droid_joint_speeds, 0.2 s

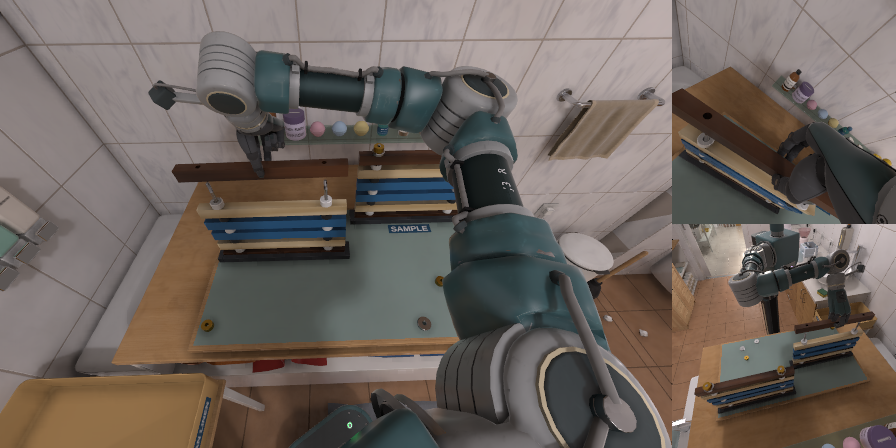R joints 99 43 -85 105 66 -98 88, 569 -143 1190, -6 5 -100, 87 -49 -8, 19, tips 15 30 124, 24 64 125, 6 64 125, -10 43 56, -22 42 51. Torso joints 799. Base. Head -32 50. Camera 120 -45 1517, 55 -34 -76, -53 -85 0

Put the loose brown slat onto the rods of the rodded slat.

[-0.10, 0.05, -0.01, 0.01, -0.04, 0.10, 0.01, 0.96, 0.000, 0.000, 0.000, 0.000, 0.000, 0.000, 0.000, 0.000, 0.000, 0.000, 0.000, 0.000, 0.000, 0.000, 0.000, 0.000, 0.000, 0.000, 0.00, 0.00, 0.00]
